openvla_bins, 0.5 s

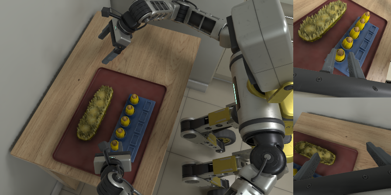R -159 -183 971, -67 47 57, -20 -86 48, 110. L -111 168 906, -7 -36 93, 100 -6 5, 28. Base. Camera 1725, 2 -48 -88

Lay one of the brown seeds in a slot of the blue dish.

128 128 128 128 128 128 255 127 125 134 128 128 128 65 128 128 128
